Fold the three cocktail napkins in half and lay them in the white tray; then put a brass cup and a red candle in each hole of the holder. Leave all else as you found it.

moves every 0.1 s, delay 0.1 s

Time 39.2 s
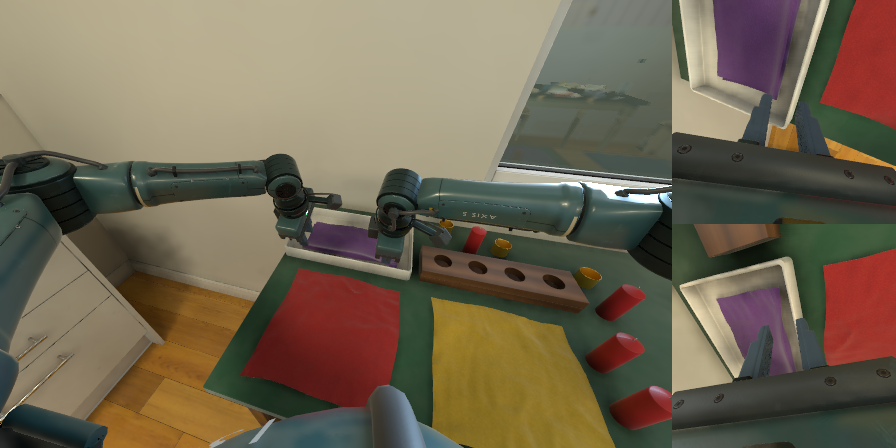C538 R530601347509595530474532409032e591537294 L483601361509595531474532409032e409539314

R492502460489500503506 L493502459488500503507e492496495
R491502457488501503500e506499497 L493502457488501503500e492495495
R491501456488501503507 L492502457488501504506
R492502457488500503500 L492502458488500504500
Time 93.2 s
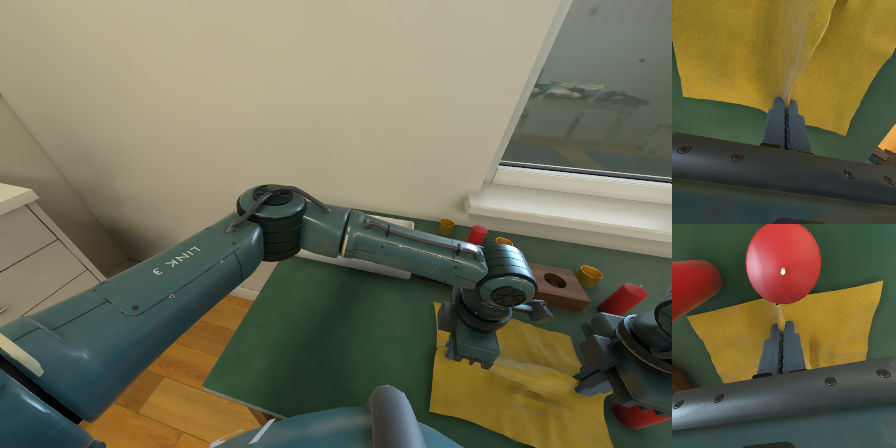C538 R602614287501600500471500404002e636542222 L553614300501600500471500404002e480548315

R499474500 L499474500
R498475500 L498474500
R498475500 L498474500
R498474501e500497500 L498474500e497484502
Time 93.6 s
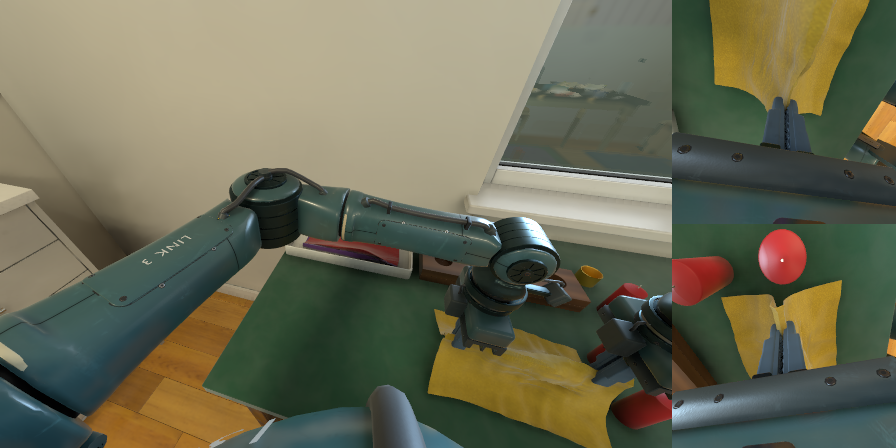C538 R602602287500600500471500404002e636540220 L553602300500600500472500404002e479542315

R498475501e500496501 L497475501e496484500
R497475501 L497475502e496484501
R496475502 L496475502e496486501
R495475503 L495475503
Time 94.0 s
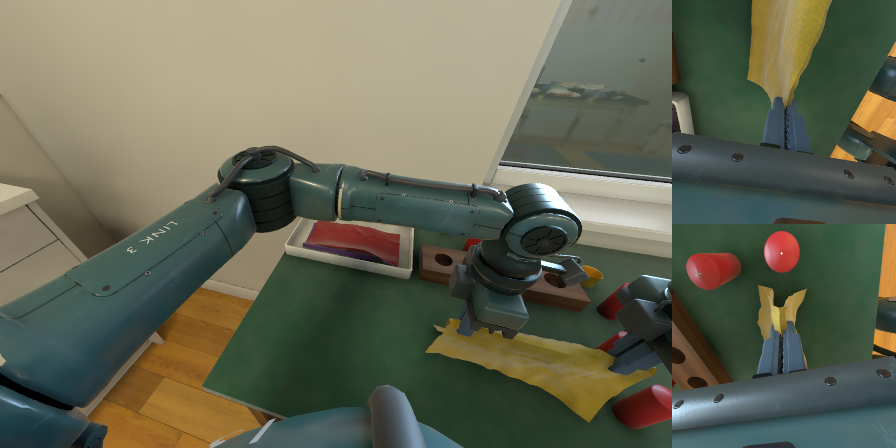C538 R601590287500600500471500404002e636539222 L552591301500600500472500404002e478535316

R494476504 L494475504
R493477504 L493476505
R493477505 L492476504
R493479504 L493479504
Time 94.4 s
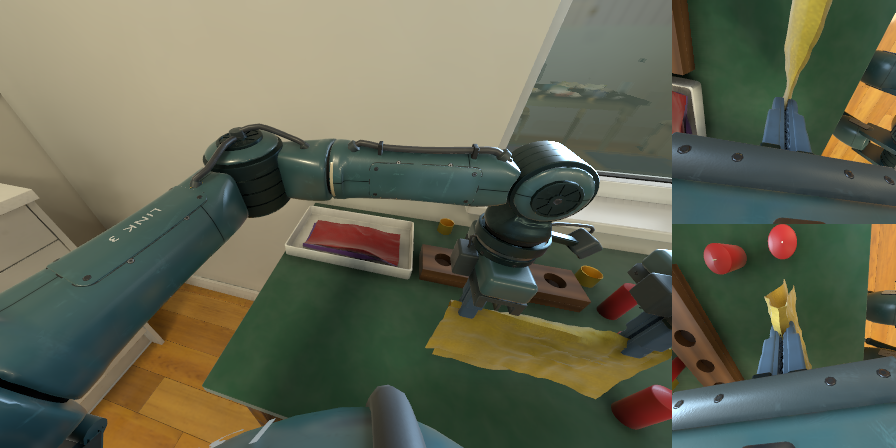C538 R598581289500600500471500404002e636537226 L549580302500600500472500404002e475530317

R494482504 L494482504
R496487503 L496487503
R497491502 L497492502
L498496501
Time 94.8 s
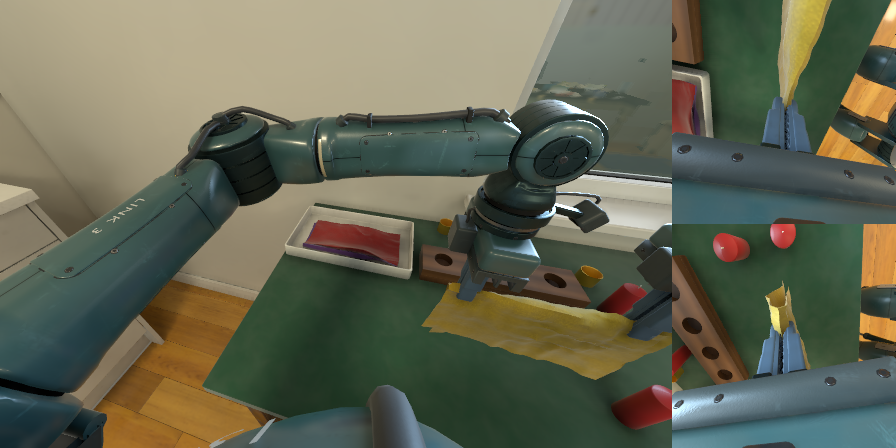C538 R596574291500600500471500404002e636535229 L547574304500600500472500404002e473528317

hold
R500500500
hold
hold
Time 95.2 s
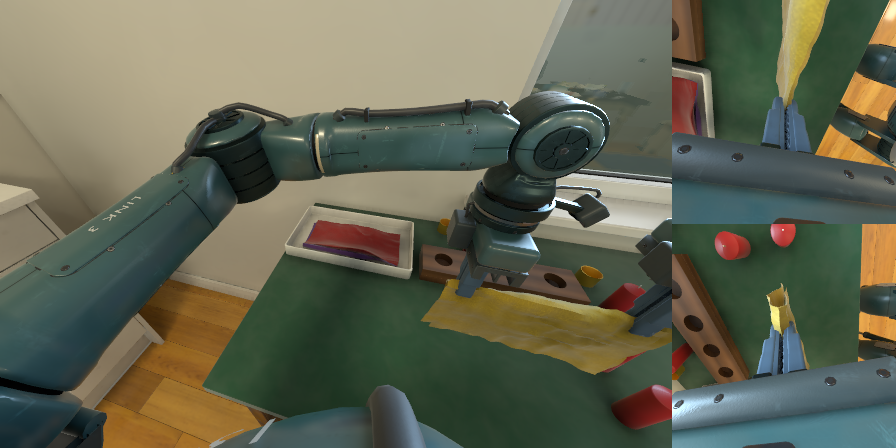C538 R595573291500600500471500404002e635535230 L546573304499600500472500404002e473528317

hold
hold
hold
hold
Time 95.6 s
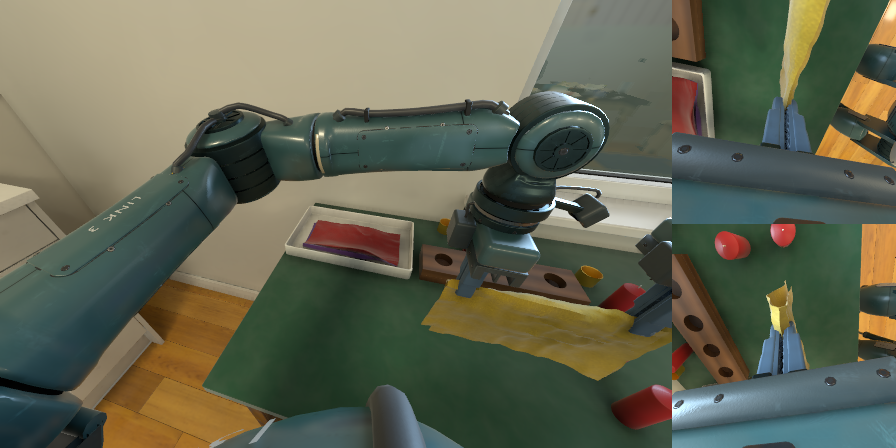C538 R595573291500600500471500404002e635535230 L546573304499600500472500404002e473528317

hold
hold
hold
hold
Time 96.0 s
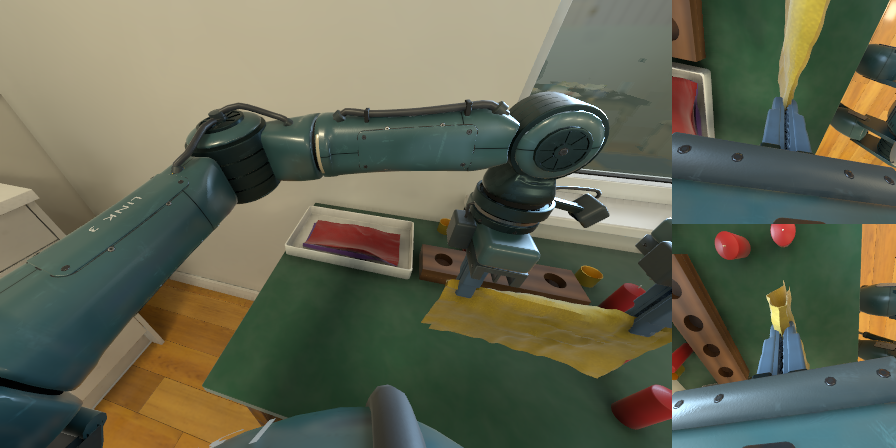C538 R595573291500600500471500404002e635535230 L546573304499600500472500404002e473528317

hold
hold
hold
R499500502 L499500502
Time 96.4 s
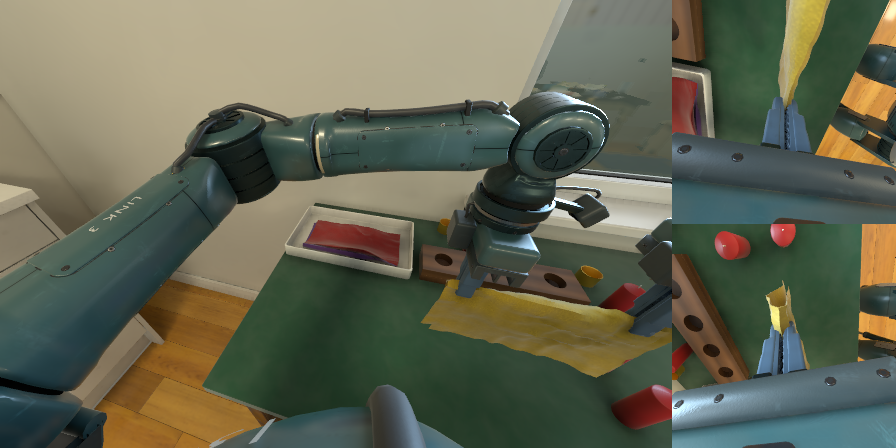C538 R595573291500600500471500404002e635535230 L546573304499600500472500404002e473528317

R497500505501499500500 L497500505
R494500508 L494500509501500499500
R492500510502500500500 L492500511502500499500
R491499513502500499500 L491499513502500499500
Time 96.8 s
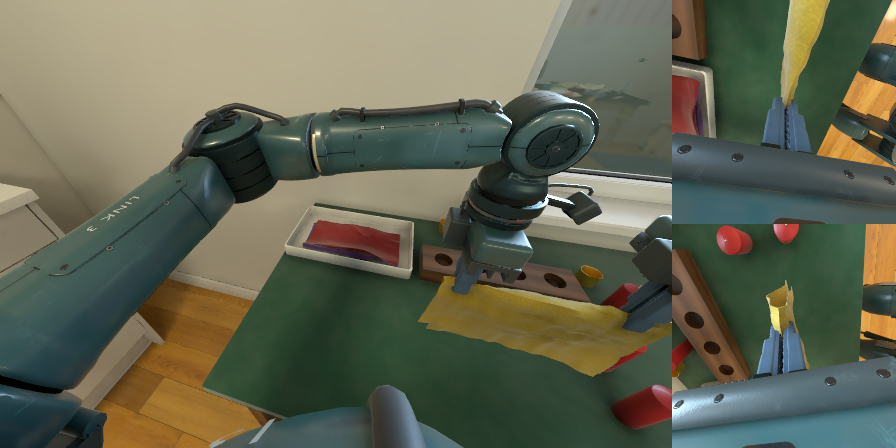C538 R594573293500600501472501404002e635534233 L545573306500600501472501404002e470528318

R490499516503500499500 L490499515502500499500
R487499519503500499500 L487499518503500499500
R485499521503500499500 L485499522503500500500
R483498524503500499500e493492526 L483499525503500500500
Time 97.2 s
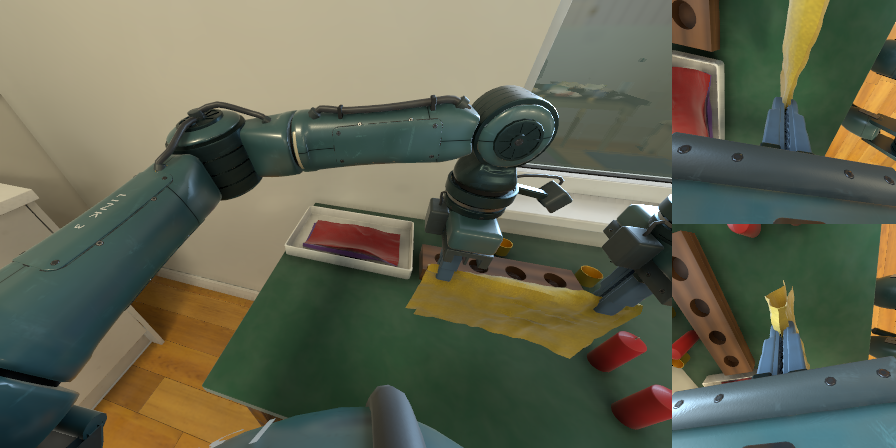C538 R590573299501600504472504404002e634533238 L541573312501600504472504404002e466528319

R482498527504500499500e492491527 L482499527504500499500e478497504
R481498528504500499500e490492527 L481499527504500499500e477496504
R480499527504500500500 L481498528504500499500
R481499527504500499500 L481499528504499499500
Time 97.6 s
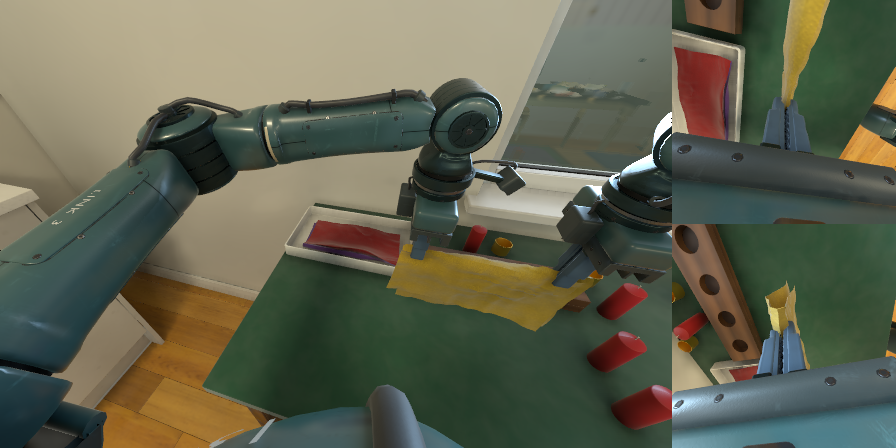C538 R581572311503599510472510405002e630529253 L533572324503599510472510405002e455527321

R481499527504499499500 L481498528504499499500
R481498528504499499500 L481499527504500499500
R481498527504500499500 L481499527504500499500
R480498527505500499500 L481499527504500499500
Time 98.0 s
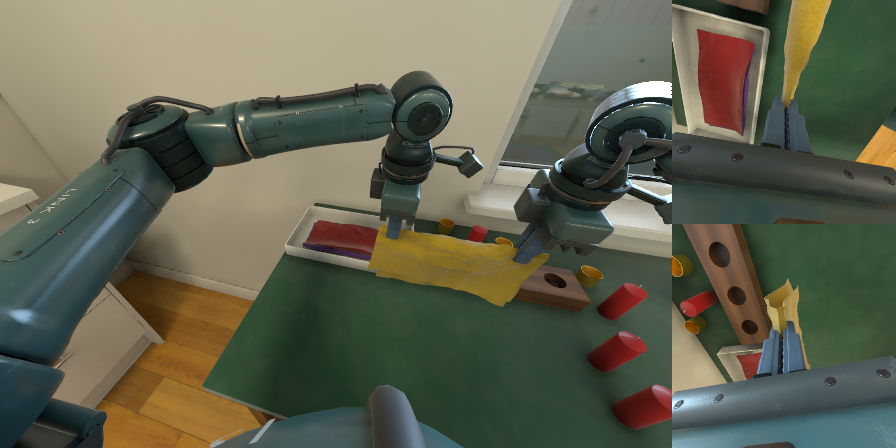C538 R574571323504599515473516405002e624528264 L525571336504599515472516405002e447527322

R480499527505500499500 L481498527504500499500
R481499528504500499500 L481498528504500499500
R481499528504500499500 L481499528504500499500
R481498527504500499500 L481499528504499499500
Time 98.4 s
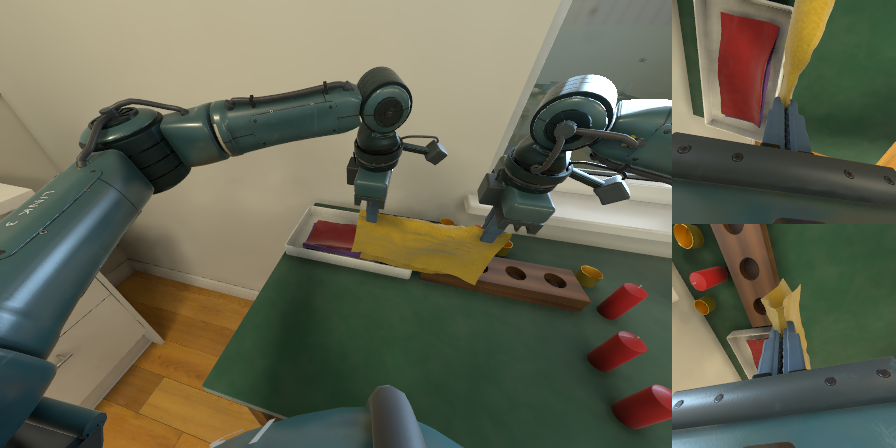C538 R565571334506598521473522406002e616527274 L517571347506598521473521406002e439528322

R481498527504499499500 L481498527504499499500e484499498
R481498527504499499500 L481498527504500498500e485498498
R481499527504500499500 L481498528504500498500
R481498528504500499500 L481499528504500499500
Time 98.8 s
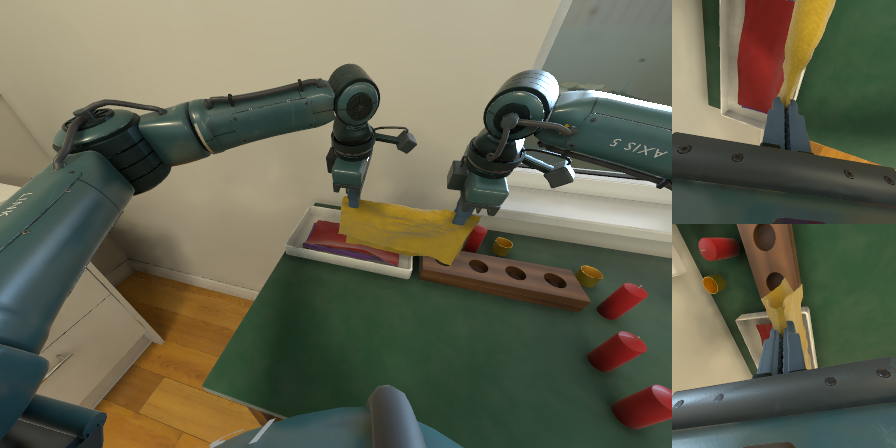C538 R557570345508596526474527407002e608526282 L509570359508596526473527407002e433528321

R481498528504500499500 L481498527504500499500
R481498527505500499500 L481498527504500499500
R480498527505500500500 L481498528504500499500
R480498527504500500500 L481499528504500499500
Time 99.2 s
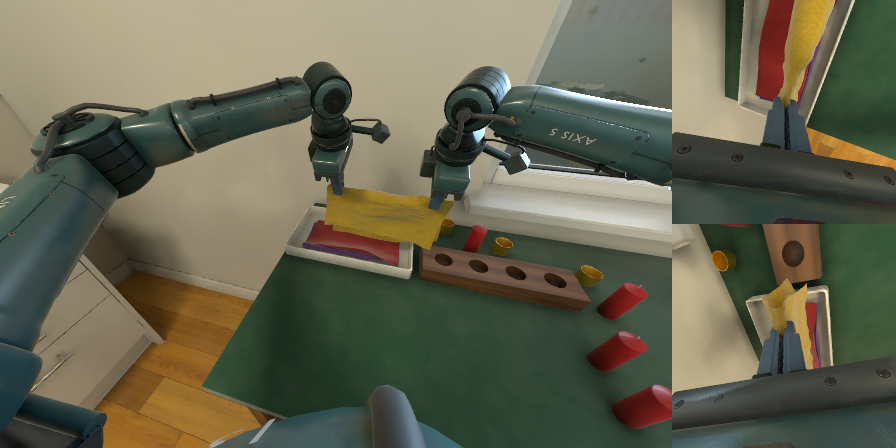C538 R549569357509594532474533409002e598525289 L501569370509595531474532409002e429530320

R481499527504500499500 L481499528504500499500
R482500527504499499500 L482499527504499499500
R485500528504499499500 L484500527504499499500
R489503528505500499500 L489503528505500499500
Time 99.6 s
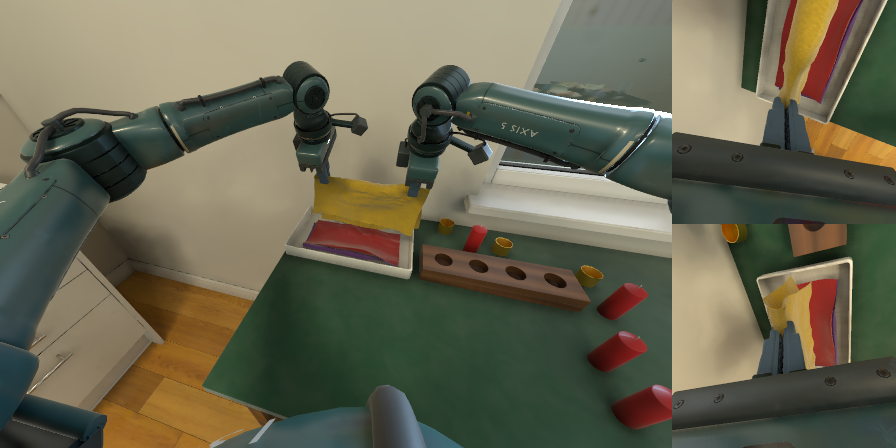C538 R542569368510593536475538411002e587525295 L493569382510593536475538411002e426531320

R493506528505500498500 L494506528505500498500
R498509526505500499500 L499509526505500498500e506503502
R502509524505500499500 L502510523505500499500
R504509521504500499500 L504510520504500499500
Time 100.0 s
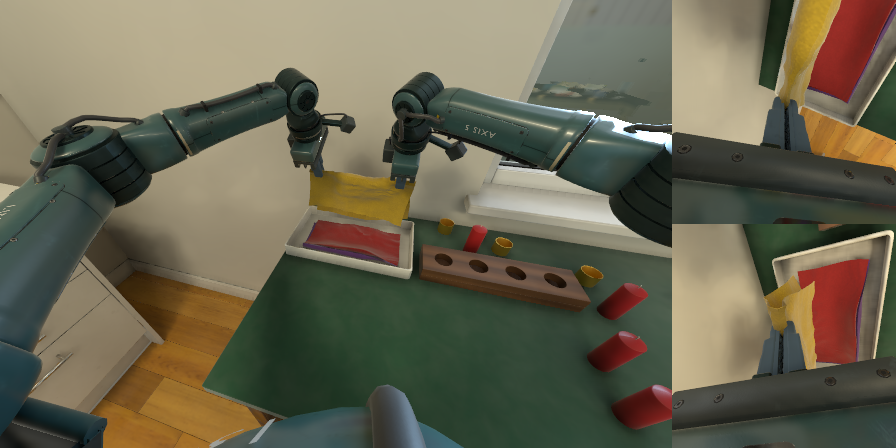C538 R539571378512590542476543413002e580527297 L491571392512590542476543413002e428532320

R504509518504500499500 L505509518503500499500
R504508515503500499500 L504508516503500499500
R504506512503500499500 L504506513503500499500
R503505510 L503505509
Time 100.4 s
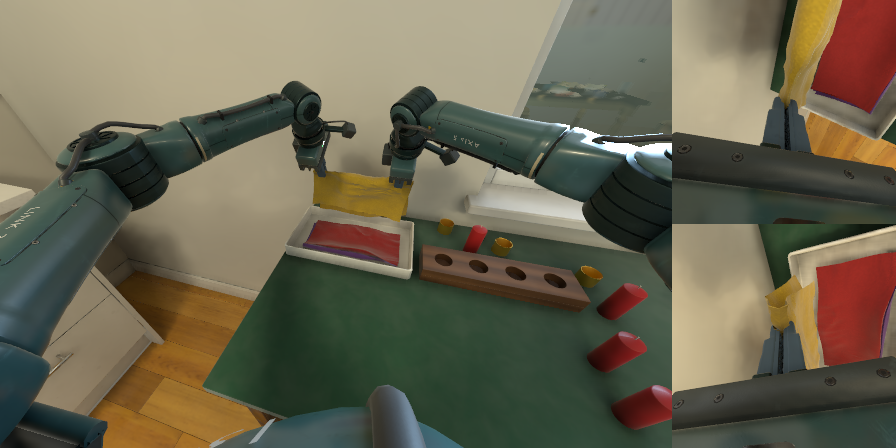C538 R541575386513588546477548415002e577530299 L493575400513588546476548416002e432535322

R502504507502500500500 L502503506502500500500
L501501503
L500500501
hold
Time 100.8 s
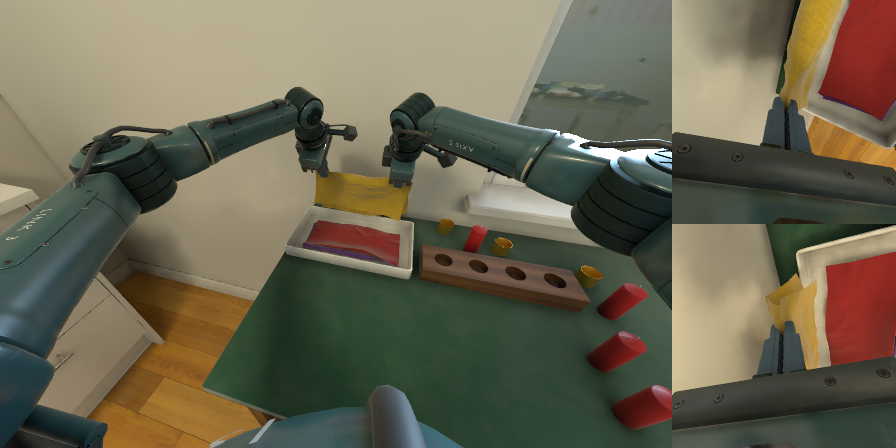C538 R542577389513586549477550417002e575531299 L494577403514587548476550417002e434536322

hold
hold
hold
hold
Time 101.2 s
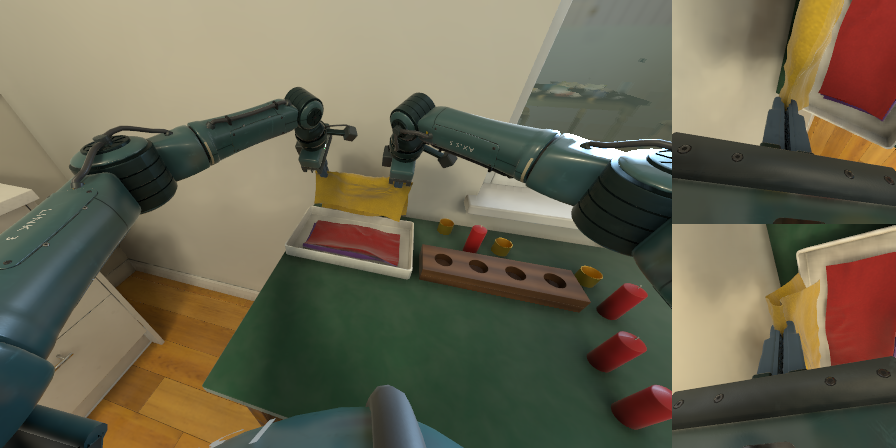C538 R542577389513586549477550417002e575531299 L494577403514587548476550417002e434536322

hold
hold
hold
hold
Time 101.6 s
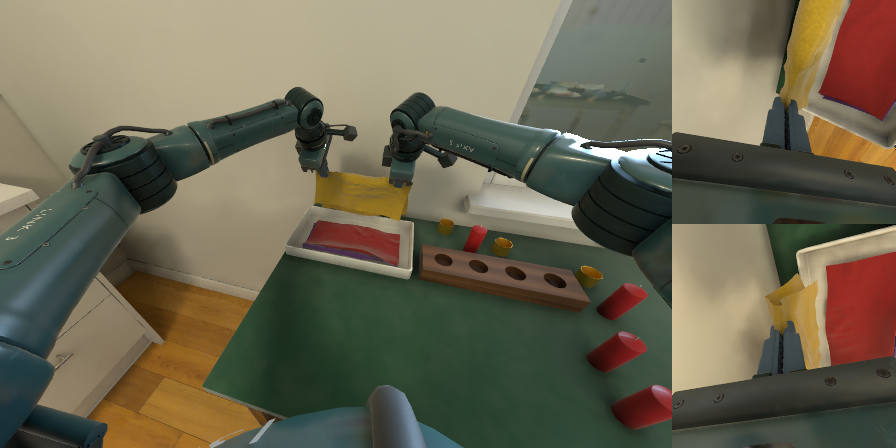C538 R542577389513586549477550417002e575531299 L494577403514587548476550417002e434536322

hold
R500503500 L500503500
R500505499 L500505499
R500509499 L499509499499499500500
R500511498499501500500 L499511498
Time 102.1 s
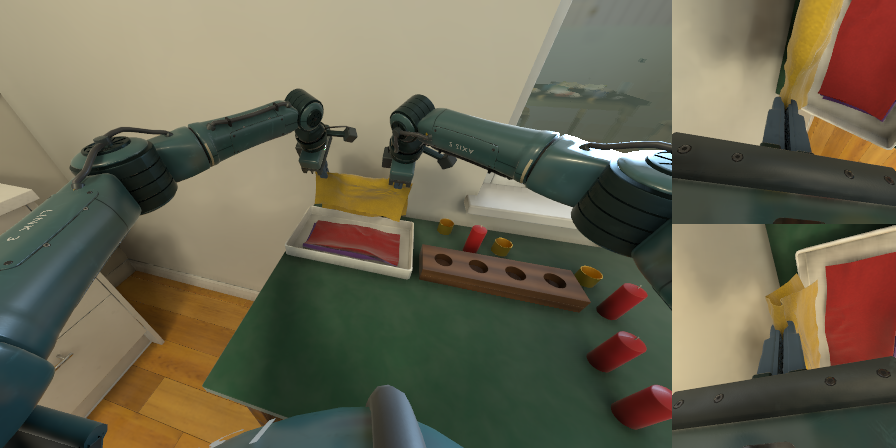C538 R542578389513586549477550417002e576532299 L493578402514587548476550417002e434537322

R500513498 L499514498
R500513498 L499514498
R500514499 L500513500
R500513500 L500512500
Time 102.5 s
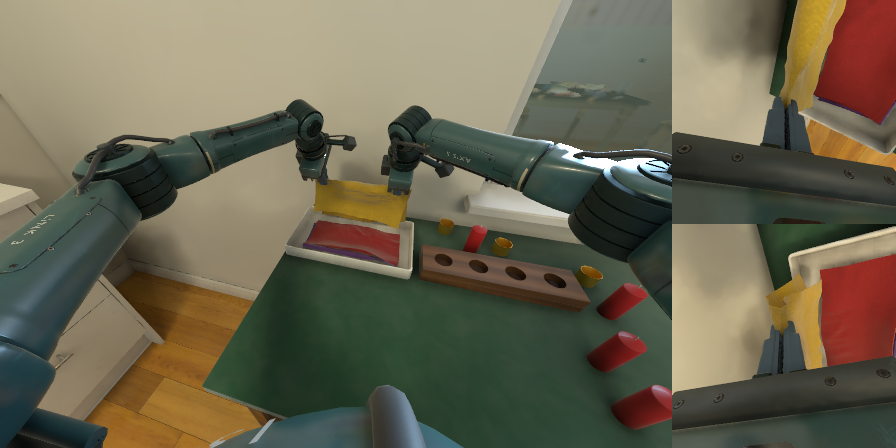C538 R542583388514587548476550416002e576535299 L493583402514587548477549416002e433539322

R500513499 L500513499
R499512498 L499513498
R499511495 L499511496
R498509493 L498509493
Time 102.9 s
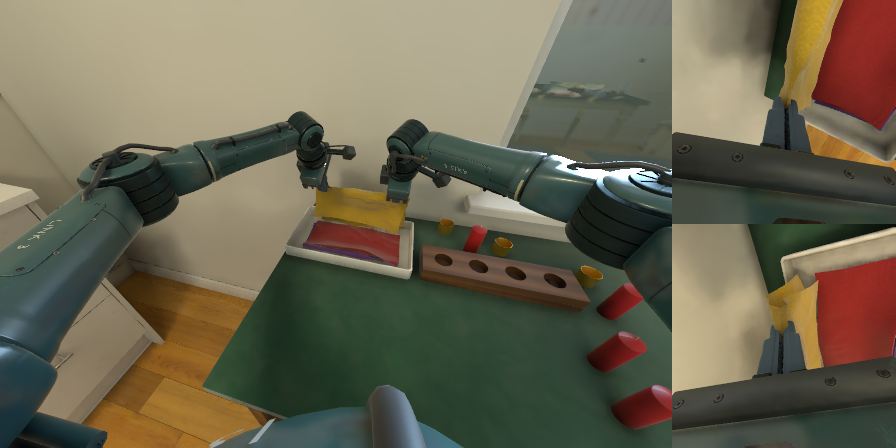C538 R542589388514587548476550416002e577537299 L493589401514587548477549416002e432542322

R498508491 L497508491
R497508490 L497508490
R497508490 L497508490
R497509491 L497508491e491499498
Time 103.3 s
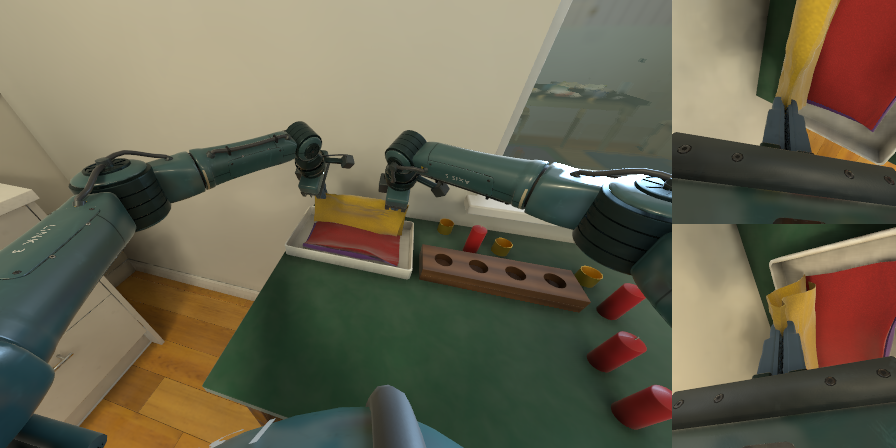C538 R541592384514587548476550416002e580538299 L492592397514587548477549416002e428544321

R497509491e505499498 L497509491
R498509490e506500498 L497508491
R498508490e506501498 L498508490
R498509491 L498508491
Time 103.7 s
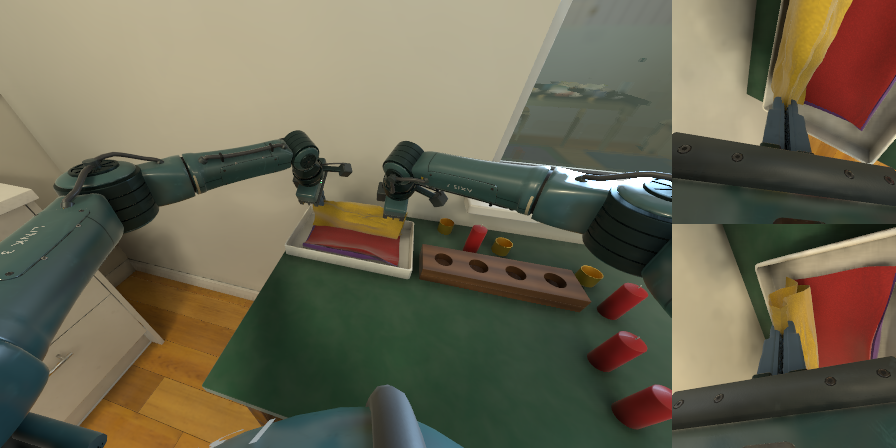C538 R540596380513587548476550416002e582538298 L491596394514587548477549416002e424544320

R498507493 L498507493
R499504495 L498505495
R499502497
hold
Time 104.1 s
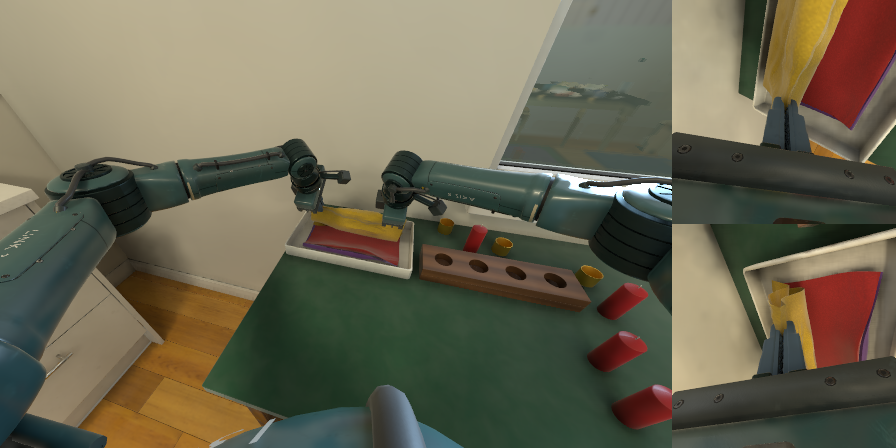C538 R539598377513587548476550416002e583539298 L490598391514587547477549416002e422544319

hold
hold
R500499499 L500500499
R499499497 L500499497
R499498495 L498498494
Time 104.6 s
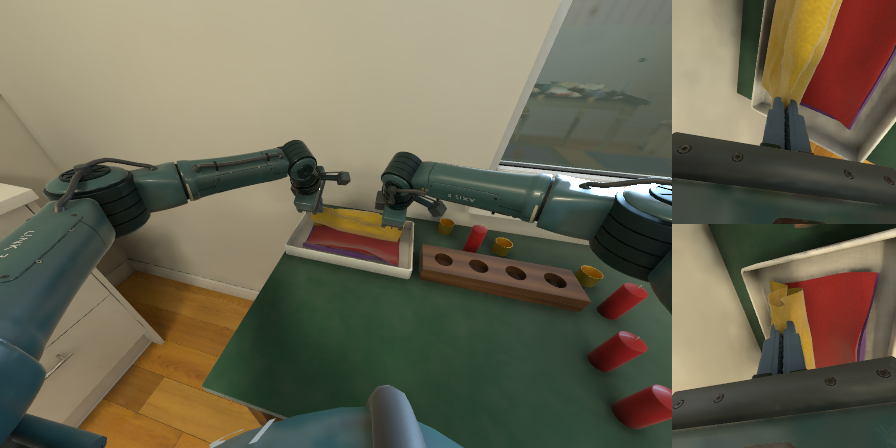C538 R539598376513587548476549416002e584539297 L490598390514587547477549416002e422544319

R498498493 L498497493501500500500
R498497492 L498497492
R498497492 L498497492
R498497492 L497497492
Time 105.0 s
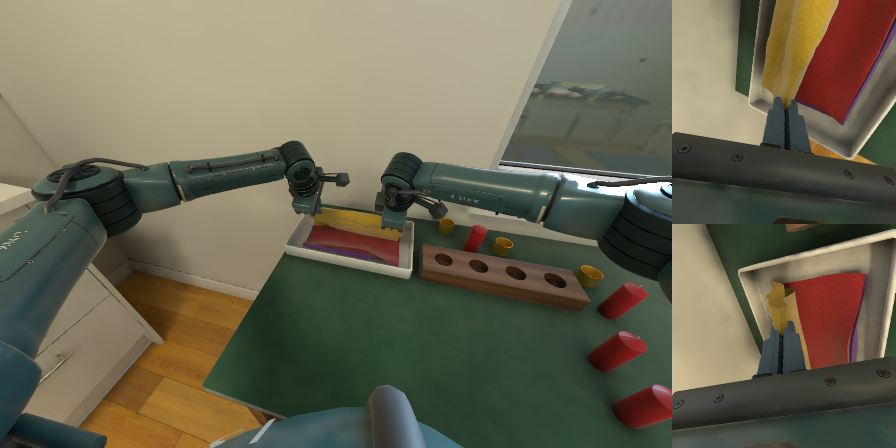C538 R538597373513587548476550416002e585538297 L489597387514587548477550417002e419544318

R498497492 L497497492
R498497492 L498497492
R498497492 L498497493
R498498494 L498498494500500501500
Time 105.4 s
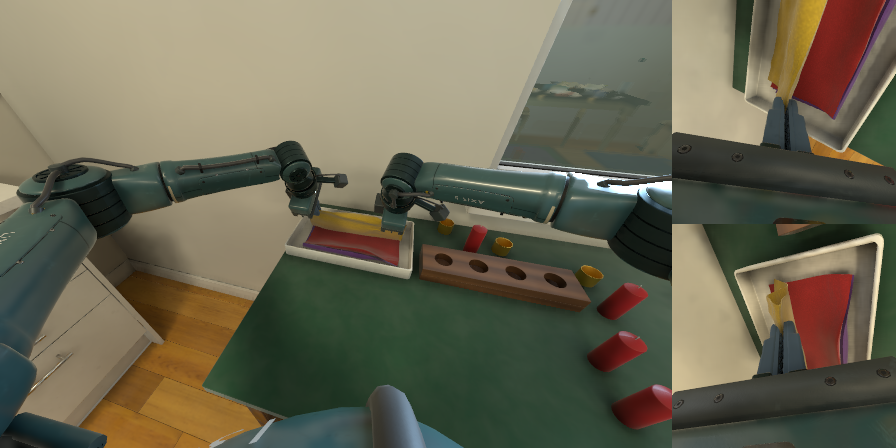C538 R537596370513587548476549416002e587537296 L488596384514587548477550417002e417543317

R498499496 L499499496
hold
L500500499
hold
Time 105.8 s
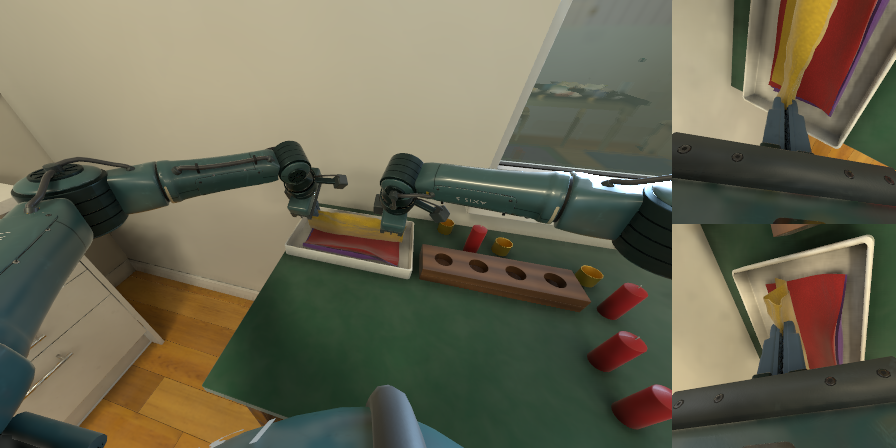C538 R536595369513587548476549416002e587536296 L488595383513587548476550417002e416543317

hold
R500500500501500500500
hold
R501498500 L500498501
